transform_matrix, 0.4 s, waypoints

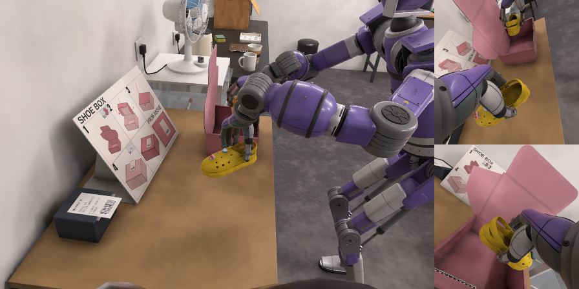R 562 -1 933, 25 -1 -97, 97 0 25, 48, tips 15 15 124, 21 78 126, 4 79 125, -12 79 122. L 544 325 948, -10 15 -98, -53 83 18, 49, tips 16 -15 125, 21 -79 126, 4 -79 125, -13 -78 122. Base. Camera 538 1112 1472, 8 -84 -54, -99 -11 3
right matrix: 0.005 0.967 0.253 0.562 1.000 -0.003 -0.005 -0.001 -0.004 0.253 -0.967 0.933; gripper: 0.048; thumb: 0.015 0.015 0.124; index: 0.021 0.078 0.126; middle: 0.004 0.079 0.125; ring: -0.012 0.079 0.122
left matrix: -0.845 -0.527 -0.096 0.544 -0.535 0.832 0.148 0.325 0.001 0.177 -0.984 0.948; gripper: 0.049; thumb: 0.016 -0.015 0.125; index: 0.021 -0.079 0.126; middle: 0.004 -0.079 0.125; ring: -0.013 -0.078 0.122
base: 0.000 0.000 0.000

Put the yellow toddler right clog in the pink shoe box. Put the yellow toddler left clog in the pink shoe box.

right matrix: 0.003 0.966 0.258 0.601 1.000 -0.002 -0.004 0.019 -0.003 0.258 -0.966 0.875; gripper: 0.034; thumb: 0.014 0.023 0.123; index: 0.021 0.076 0.125; middle: 0.004 0.078 0.125; ring: -0.013 0.076 0.121
left matrix: -0.526 -0.838 -0.146 0.539 -0.850 0.518 0.090 0.277 0.000 0.171 -0.985 0.951; gripper: 0.034; thumb: 0.016 -0.025 0.124; index: 0.020 -0.073 0.125; middle: 0.004 -0.076 0.124; ring: -0.013 -0.076 0.122
